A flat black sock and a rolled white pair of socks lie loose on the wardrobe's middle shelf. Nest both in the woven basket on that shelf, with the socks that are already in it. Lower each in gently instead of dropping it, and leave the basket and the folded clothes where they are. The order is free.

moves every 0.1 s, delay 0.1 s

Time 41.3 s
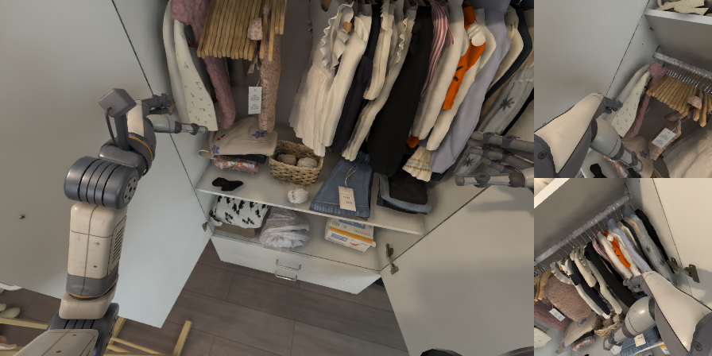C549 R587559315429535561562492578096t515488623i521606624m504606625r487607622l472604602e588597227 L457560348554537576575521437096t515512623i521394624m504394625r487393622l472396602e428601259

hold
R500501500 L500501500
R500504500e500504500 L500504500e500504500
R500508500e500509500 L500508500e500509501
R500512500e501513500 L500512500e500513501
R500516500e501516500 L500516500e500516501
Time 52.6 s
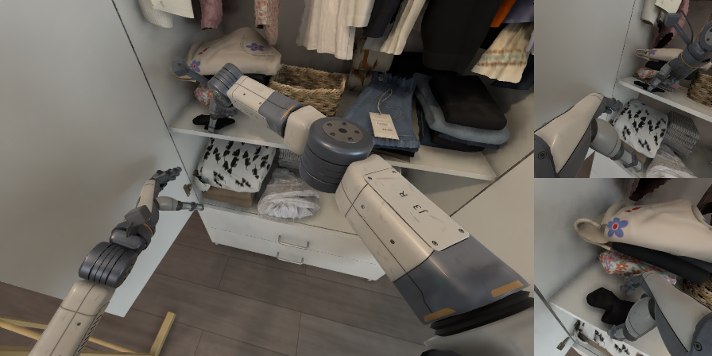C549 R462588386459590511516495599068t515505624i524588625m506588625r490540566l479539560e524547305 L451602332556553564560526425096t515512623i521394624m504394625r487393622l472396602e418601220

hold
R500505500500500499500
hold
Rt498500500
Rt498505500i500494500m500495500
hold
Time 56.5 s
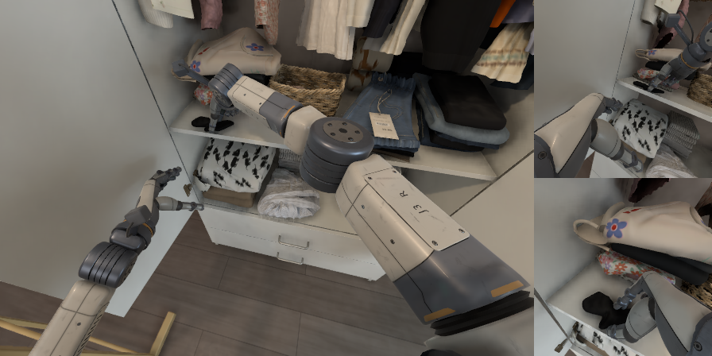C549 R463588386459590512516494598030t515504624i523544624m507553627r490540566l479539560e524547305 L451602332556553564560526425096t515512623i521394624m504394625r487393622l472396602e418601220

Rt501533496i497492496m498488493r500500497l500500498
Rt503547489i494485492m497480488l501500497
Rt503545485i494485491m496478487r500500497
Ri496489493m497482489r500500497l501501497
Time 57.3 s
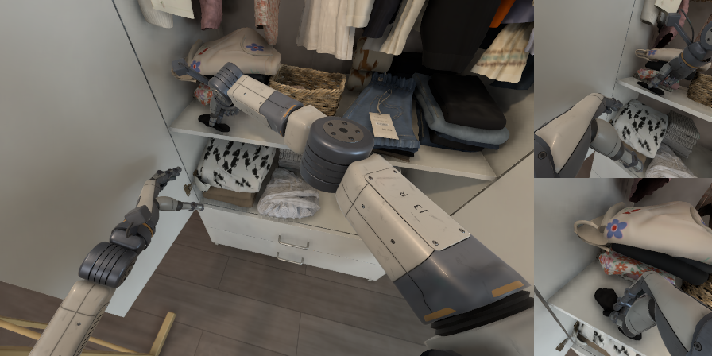C549 R463587386459590511516495599000t521527623i522543623m505540621r490540560l479540554e524547305 L451602332556553564560526425096t515512623i521394624m504394625r487393622l472396602e418601220

R506491495501499499500r500501497l500501498
R512487492503498498500l500501498
R521486489505498498500t499536484
R528487487506497497500t498530489i495488494m499493496r499501499l500501499
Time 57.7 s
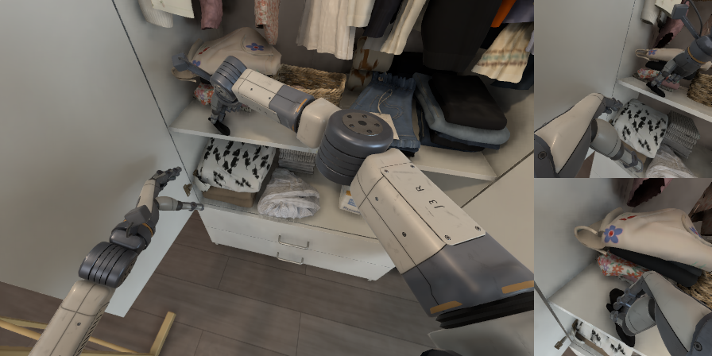C549 R465583384460591513515492599000t521527623i523544623m505539621r491541557l479541552e532545307 L451602332556553563560526425096t515512623i521394624m504394625r487393622l472396602e418601220

R533489488506496497500m499494496l500501499
R535489490506495497500t499534486i495487493m499492494r499501499
R533489493506495497500t500537484i494485492m498489492r500502499
R531491495506495496500
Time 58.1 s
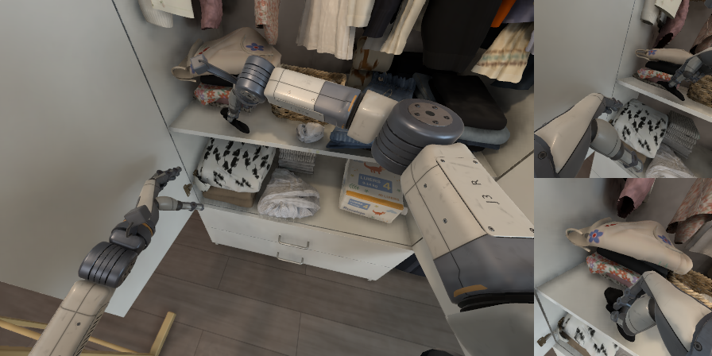C549 R481577379464591521508480598000t519527624i522543623m505540622r490542556l478542551e557543308 L451602332556553564560526425096t515512623i521394624m504394625r487393622l472396602e418601220

R526493497505496497500t501534486i495487493m498490493
R522494498503497498500t500527490i496490495m499494495
R517495498503498498500t499519494i498494497m499497498r500501499l500501499
R512496499502498499500t499517496i498495498m500497499r500500499
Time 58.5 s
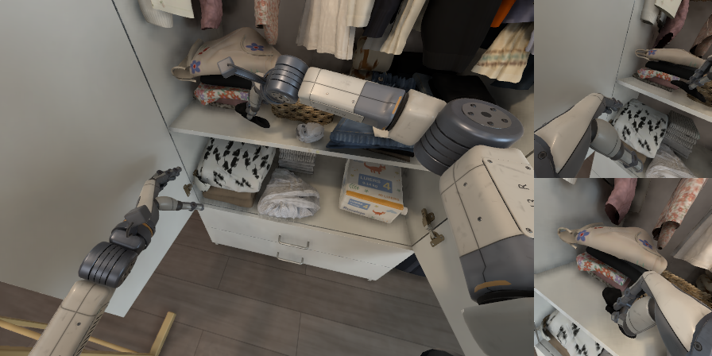C549 R491574378466590526502474596000t518527624i523543623m505541622r490543556l478542551e566542306 L451602332556553563560526425096t515512623i521394624m504394625r487393622l472396602e418601220

R506499499m499496498
R502500500500500500500l500499501
Rr500500501
Rt500515495
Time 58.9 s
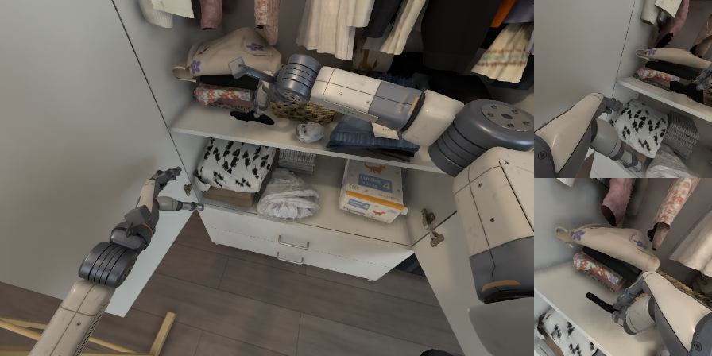C549 R495573378466590527501472596000t517528624i523544624m507543624r490543555l478542550e569542305 L451602332556553564560526425096t515512623i521394624m504394625r487393622l472396602e418601220

hold
Rl501500500
hold
hold
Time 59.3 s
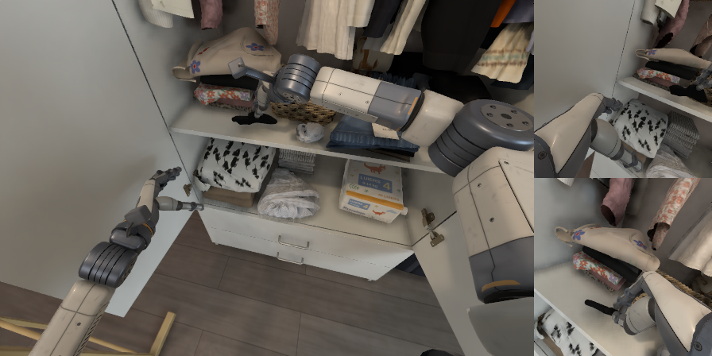C549 R495573378466590527501472596000t516528624i523544624m507543624r490543556l478542551e569542305 L451602332556553564560526425096t515512623i521394624m504394625r487393622l472396602e418601220

hold
hold
hold
hold
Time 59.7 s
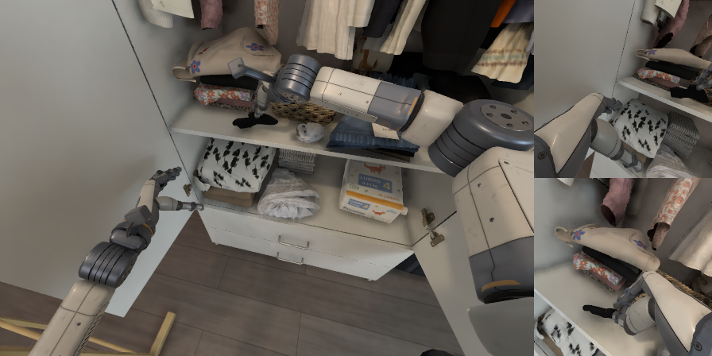C549 R495573378466590527501472596000t516528624i523544624m507543624r490543556l478542551e569542305 L451602332556553564560526425096t515512623i521394624m504394625r487393622l472396602e418601220

hold
hold
R501504502498500500500
R501508505496500501500
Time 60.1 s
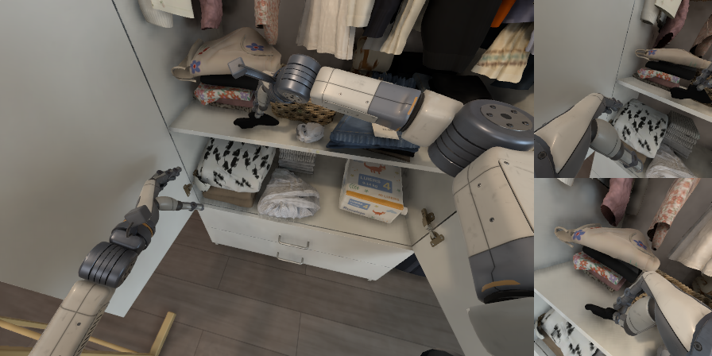C549 R495573378466590527501472596001t515528624i523543623m507543624r490543556l478542551e569542305 L451602332556553564560526425096t515512623i521394624m504394625r487393622l472396602e418601220

R501511506495501502500
R501510505495501502500
R501505503
hold
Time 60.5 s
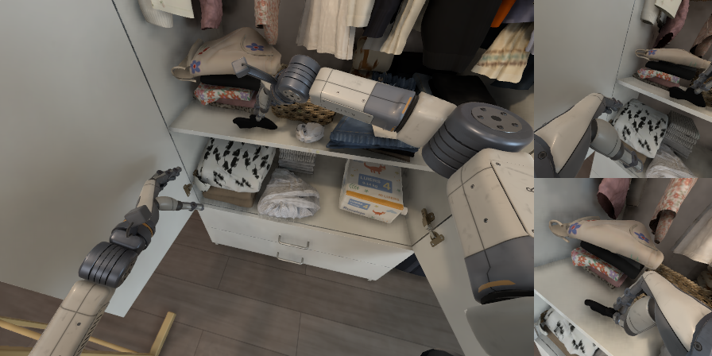C549 R495577380465591521502478598001t514528624i523543623m507543623r490543556l478542551e567543306 L451602332556553564560526425096t515512623i521394624m504394625r487393622l472396602e418601220

R500501500
R500501500
hold
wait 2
R499504500499500493500t503515496i498496498m499496497
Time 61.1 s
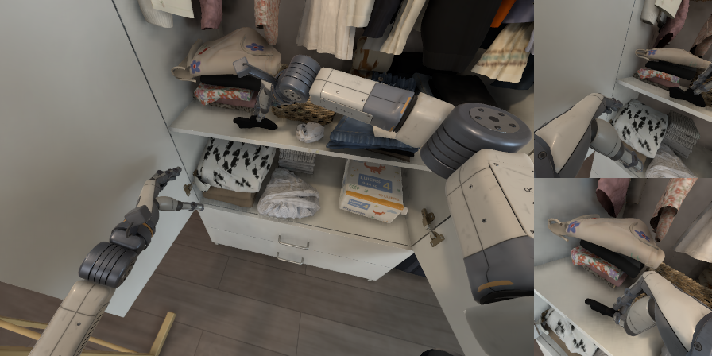C549 R495577380464591520502479598000t514528624i523543623m507543623r490543556l478542551e567543306 L451602332556553564560526425096t515512623i521394624m504394625r487393622l472396602e418601220

R498508499499501486500t502511498i500503501m499503500r500498502l501499502
R497509498499501483500t502504500i501515502m500515501r500498504l501498505
R498509499499501483500t502500501i502518503m500518501r500498509l501497506
R498509499499501483500t500497502i501518502m499518501l500499506
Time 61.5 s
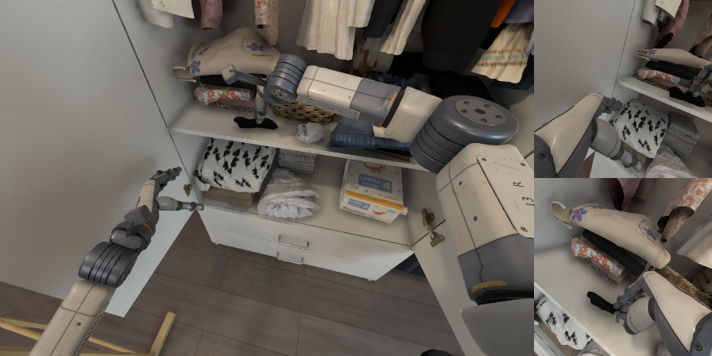C549 R495580379480596519499480598002t515531623i523547624m507550624r490542558l479541553e562541307 L451602332556553564560526425096t515512623i521394624m504394625r487393622l472396602e418601220

R498508499499501483500t500497501i500515500m499513501r500499505
R498503500500501484500i499507499m499505500l500500502
R497501500500501485500i500501500m500499500l500500501
R498501500500500490500i500498500
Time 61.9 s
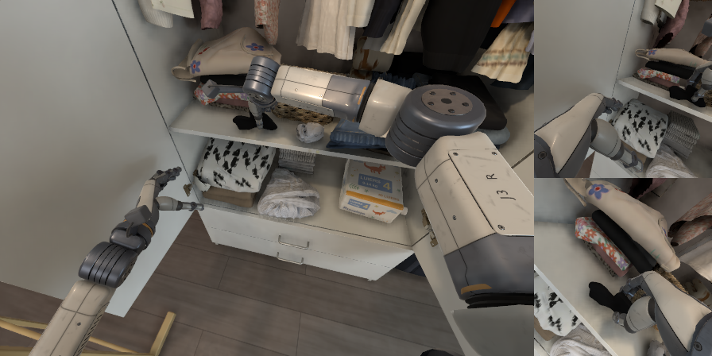C549 R495583379508598518496482598025t515528625i523568625m506568625r490540566l479539559e549538308 L451602332556553564560526425096t515512623i521394624m504394625r487393622l472396602e418601220

hold
R501500500
Rt500501500
Rt500506500i500496500m500495500
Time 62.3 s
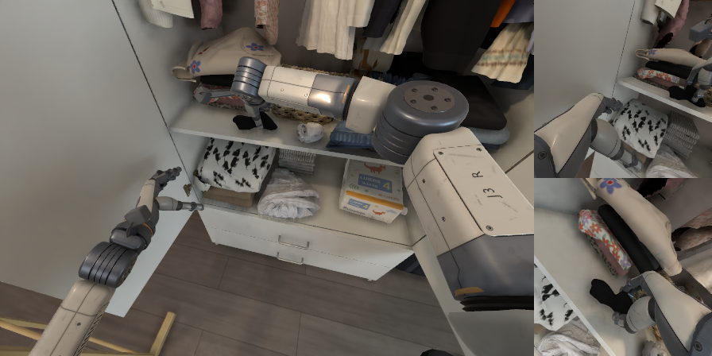C549 R495584379514597518494482598023t515528625i524565625m506566625r490540566l479539559e548538308 L451602332556553564560526425096t515512623i521394624m504394625r487393622l472396602e418601220

hold
Rt500506500i500495500m500495500
Rt500505500i500495500m500495500
Rt500505500i500495500m500495500
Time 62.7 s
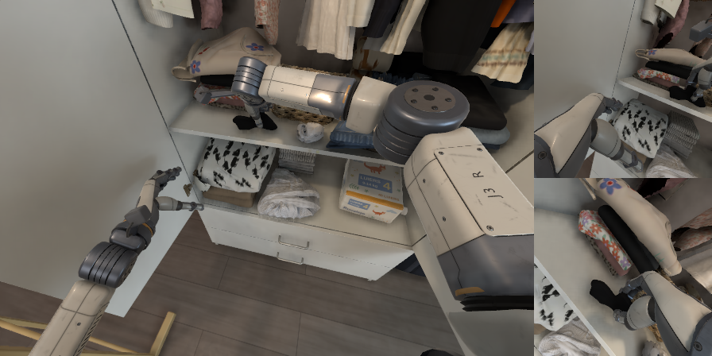C549 R495583379513597518494482598013t515533625i524561625m506561625r490540566l479539559e548538308 L451602332556553564560526425096t515512623i521394624m504394625r487393622l472396602e418601220

Rt500506500i500495500m500495500
Rt500507500i500494500m500494500
Rt500508499i500494499m500494499
Rt500507499i500492499m500493499
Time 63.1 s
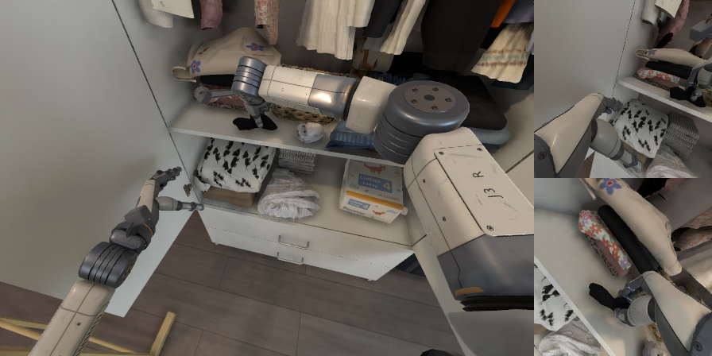C549 R495583379513597518494482598006t515536626i524557626m506556627r490540566l479539559e548538308 L451602332556553564560526425096t515512623i521394624m504394625r487393622l472396602e418601220

Rt500506498i499492499m500492499
Rt500506498i499492498m500494498
Rt501517495i497493497m499493496
Rt503533487i496487494m498487491r500501498l500500498
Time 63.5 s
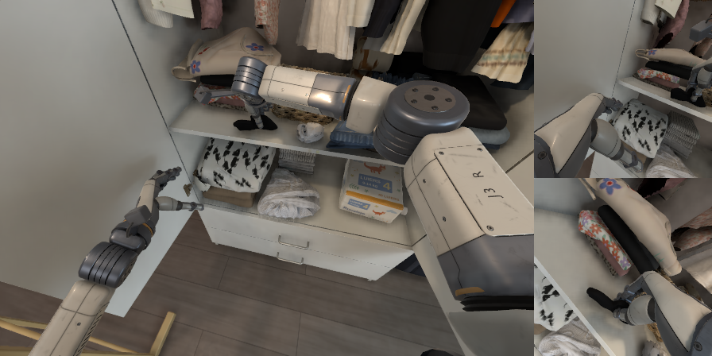C549 R495583379513597518494482598004t515533626i525552626m507553627r490540566l479539559e548538308 L451602332556553564560526425096t515512623i521394624m504394625r487393622l472396602e418601220

Rt506546478i494481491m498480488r500500497l501500497
R500499500t507547474i493479489m499478486
R501493499i493479490r500500497l501501498
R502486498r500500497l501500498
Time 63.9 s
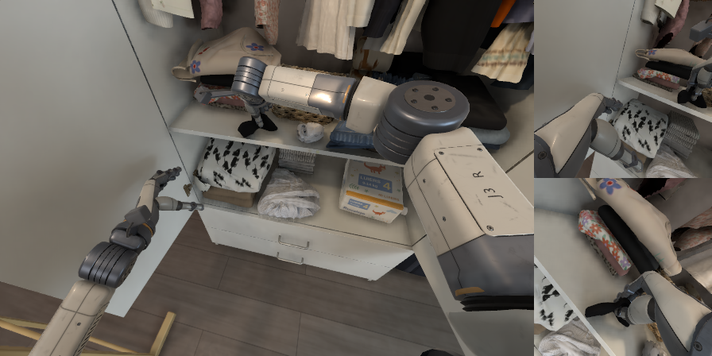C549 R495583379513597518494482598000t514538626i525553626m505554627r491540563l479539557e548537308 L451602332556553564560526425096t515512623i521394624m504394625r487393622l472396602e418601220

R505478496501501501500t507544475l500500498
R508472494502501501500i493478489r499500497l500500498
R512467491503500500500l500500498
R516464489505500500500r500501497l500501498
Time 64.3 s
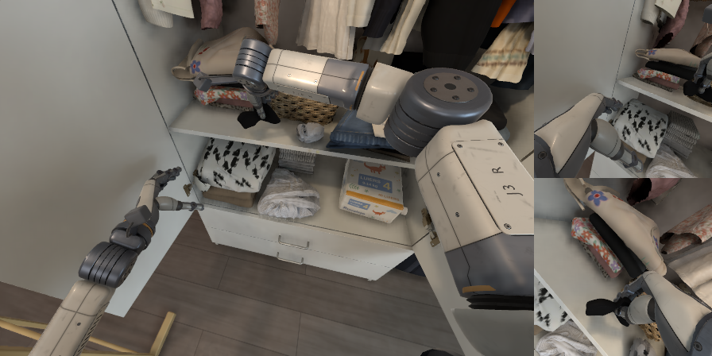C549 R498573377513597520495480598000t514539625i524553626m506554627r490540559l479540554e553531307 L451602332556553564560526425096t515512623i521394624m504394625r487393622l472396602e418601220

R519464489506501500500r500501498l500501498
R522464491507502500500
R523468495507502500500r500501499l500501499
R523473499507501500500
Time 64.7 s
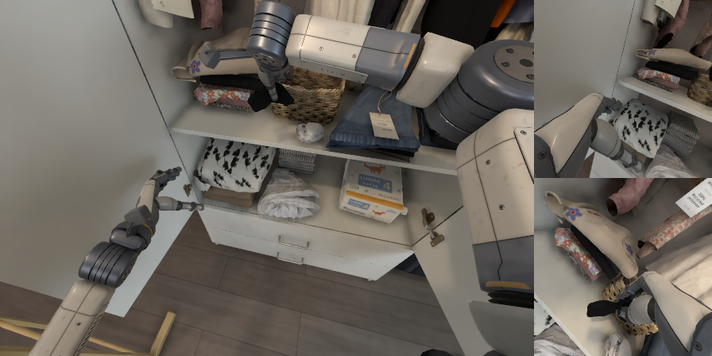C549 R505559373513595529497472596000t513539625i524553626m506554627r490541557l478541552e561525304 L451602332556553564560526425096t515512623i521394624m504394625r487393622l472396602e418601220

R522480507506501500500r500501499
R521486516506502499500r499501499
R521492525506502497500
R522497532507501496500t509543476m498476485r500501499
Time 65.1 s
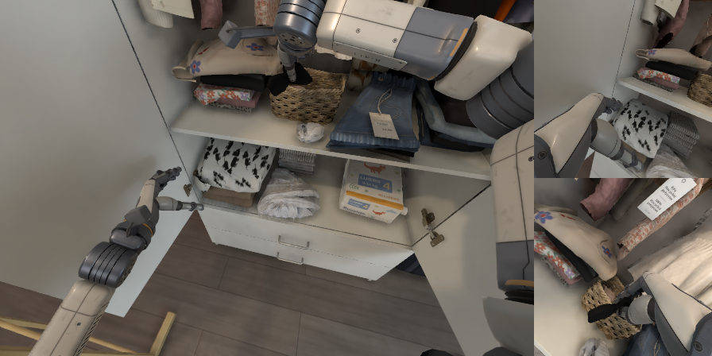C549 R516549378515591539499461592000t511540625i524552626m506555628r490542556l478542551e568523302 L451602332556553564560526425096t515512623i521394624m504394625r487393622l472396602e418601220

R519503536506500493500
R515508536505500489500
R509513533503499486500
R505518528502497485500
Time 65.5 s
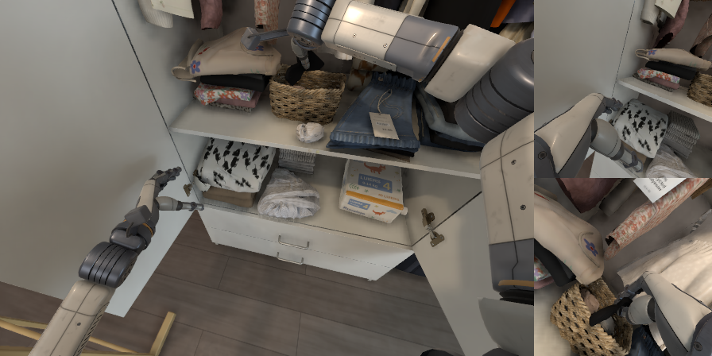C549 R524550393526585545494455589000t510540625i523551626m507556628r490543556l478542551e563526304 L451602332556553564560526425096t515512623i521394624m504394625r487393622l472396602e418601220

R502522522501495486500
R500524516500493488500
R500523511499493491500
R500522507498494494500
